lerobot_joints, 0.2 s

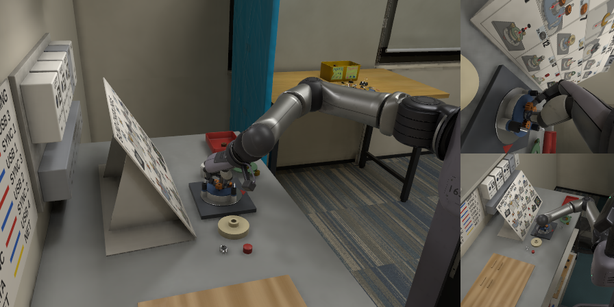R joints 88 83 85 112 -136 -98 68, 417 -437 59, -31 -32 -89, 67 -74 3, 6, tips 13 25 105, 13 51 105, 6 37 56, -8 35 50. Torso joints 662. Base. Camera 872 263 546, -51 -74 -43, -83 56 4
{"j1.pos": 88.3, "j2.pos": 83.2, "j3.pos": 85.4, "j4.pos": 112.4, "j5.pos": -136.5, "j6.pos": -98.1, "j7.pos": 67.7, "grip.pos": 8, "thumb_x.pos": 13.1, "thumb_y.pos": 25.0, "thumb_z.pos": 104.8, "index_x.pos": 13.2, "index_y.pos": 50.5, "index_z.pos": 105.4, "middle_x.pos": 5.8, "middle_y.pos": 36.7, "middle_z.pos": 56.3, "ring_x.pos": -8.2, "ring_y.pos": 35.0, "ring_z.pos": 49.8, "t1.pos": 662.0, "forward.pos": 0.0, "left.pos": 0.0, "turn_left.pos": 0.0}

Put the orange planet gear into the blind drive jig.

{"j1.pos": 88.2, "j2.pos": 83.1, "j3.pos": 85.3, "j4.pos": 112.5, "j5.pos": -136.5, "j6.pos": -98.0, "j7.pos": 67.9, "grip.pos": 0, "thumb_x.pos": 13.1, "thumb_y.pos": 29.8, "thumb_z.pos": 103.8, "index_x.pos": 13.7, "index_y.pos": 45.5, "index_z.pos": 104.7, "middle_x.pos": 5.8, "middle_y.pos": 36.7, "middle_z.pos": 55.8, "ring_x.pos": -8.2, "ring_y.pos": 35.5, "ring_z.pos": 49.4, "t1.pos": 662.0, "forward.pos": 0.0, "left.pos": 0.0, "turn_left.pos": 0.0}
